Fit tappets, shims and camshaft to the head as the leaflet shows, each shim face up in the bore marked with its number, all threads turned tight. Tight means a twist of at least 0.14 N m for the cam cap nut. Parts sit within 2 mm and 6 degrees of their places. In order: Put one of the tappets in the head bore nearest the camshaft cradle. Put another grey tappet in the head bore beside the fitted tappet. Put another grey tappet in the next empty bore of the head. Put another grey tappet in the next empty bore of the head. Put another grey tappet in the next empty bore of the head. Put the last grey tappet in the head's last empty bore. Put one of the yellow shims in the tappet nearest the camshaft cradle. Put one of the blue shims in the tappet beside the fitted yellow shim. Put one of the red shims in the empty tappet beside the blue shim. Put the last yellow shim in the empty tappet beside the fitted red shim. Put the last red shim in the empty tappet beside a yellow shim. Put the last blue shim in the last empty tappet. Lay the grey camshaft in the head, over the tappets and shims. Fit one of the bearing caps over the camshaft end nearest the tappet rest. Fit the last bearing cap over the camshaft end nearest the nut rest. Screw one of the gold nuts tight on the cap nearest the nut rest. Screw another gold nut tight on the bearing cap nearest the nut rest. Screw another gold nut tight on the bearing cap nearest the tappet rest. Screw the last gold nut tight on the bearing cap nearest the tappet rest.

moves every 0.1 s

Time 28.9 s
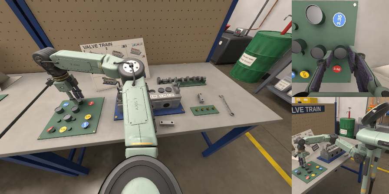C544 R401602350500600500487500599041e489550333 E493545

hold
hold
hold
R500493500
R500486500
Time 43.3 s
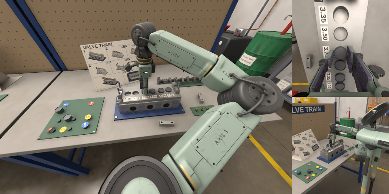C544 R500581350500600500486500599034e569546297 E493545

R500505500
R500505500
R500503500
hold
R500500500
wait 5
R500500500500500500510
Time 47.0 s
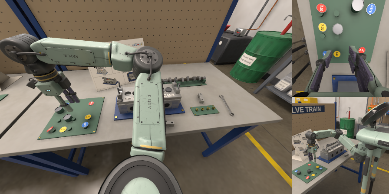C544 R412587325501600500487500599044e500539329 E493545

R458526489
R472522493
R485518497
R496510500
hold
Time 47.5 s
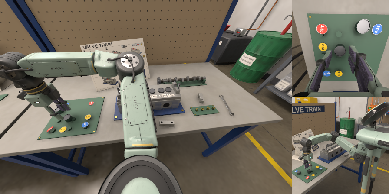C544 R399597321500600500486500599044e488543330 E493545

hold
hold
R501505499
R502511499
R502514499
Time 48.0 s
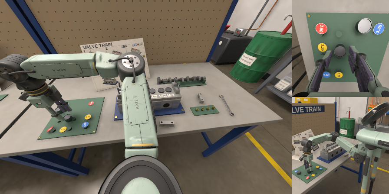C544 R399599321500600500487500599044e489544331 E493545

R501513500
R500508500
hold
hold
R500500500500501500486
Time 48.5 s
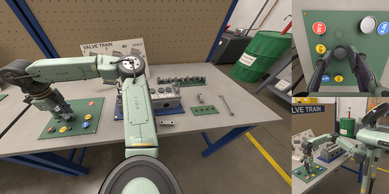C544 R400602321500600500487500599044e489546331 E493545

hold
R500500500500500500500
hold
hold
hold
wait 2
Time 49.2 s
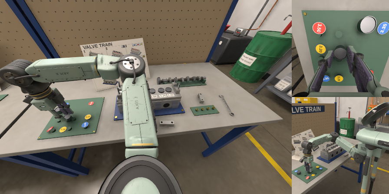C544 R400602321500600500487500599034e489546331 E493545

hold
hold
hold
hold
R500494500
R500486500
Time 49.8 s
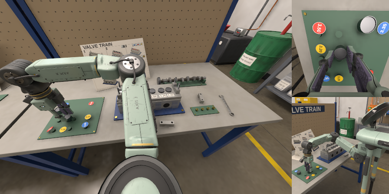C544 R400602321500600500487500599034e489545331 E493545

R502477500
R506472501
R517470505
R530471510
R540472512
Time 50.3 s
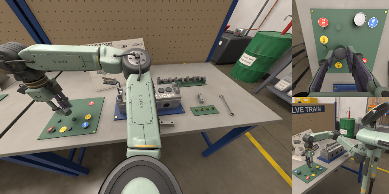C544 R406588323499600501487499599034e496540329 E493545

R544472513
R546471514
R547471514
R546472513
R546471514
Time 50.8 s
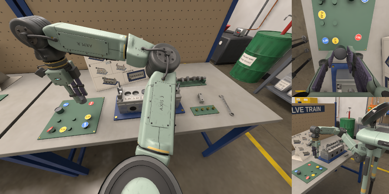C544 R427576329499600501487499599034e517536326 E493545

R546471514
R546473514
R548474515
R548477515
R551482515
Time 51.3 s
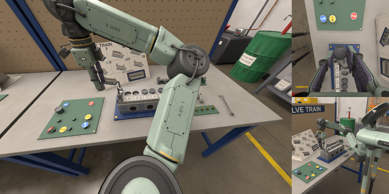C544 R453560337499600501487499599034e535535319 E493545

R551489515
R553497516e536507482
R551506516e536504478
R547519515e536509478
R539530512e532508477
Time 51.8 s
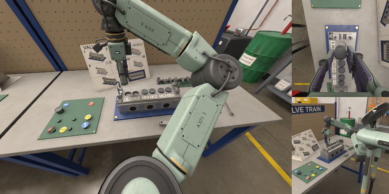C544 R479561345499600500487500599034e553539310 E493545

R529536509e527511482
R521535506e520514489
R510527503e512514496
R504519501
R501510500
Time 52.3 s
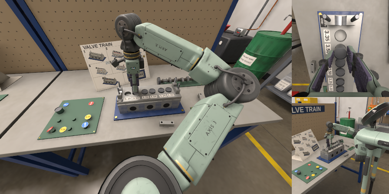C544 R488576348500600500487500599034e562545305 E493545

hold
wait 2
R499500500
R499501500
R499503500
R500504500
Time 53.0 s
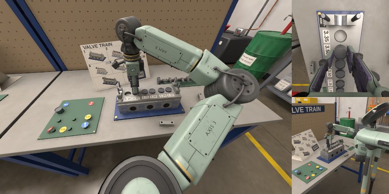C544 R488577348500600500487500599034e562545305 E493545

R500505500
R500505500
R500505500
R500505500
R500505500
